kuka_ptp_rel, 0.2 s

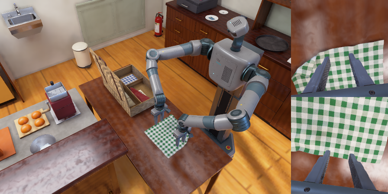R joints 90 25 -115 94 88 -65 157, 613 -119 56, 0 0 -100, 100 4 0, 47. L joints 95 24 -124 96 -89 58 163, 605 126 56, 0 0 -100, 100 4 0, 47. Torso joints 800. Base. Camera 1287 687 1403, -39 -58 -71, -82 58 -1

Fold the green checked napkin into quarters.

R: PTP_REL {A1 -1.79, A2 -0.50, A3 -0.32, A4 -1.59, A5 -1.11, A6 1.03, A7 -0.42}
L: PTP_REL {A1 -1.74, A2 -0.46, A3 -0.32, A4 -1.28, A5 -1.15, A6 -0.89, A7 0.00}
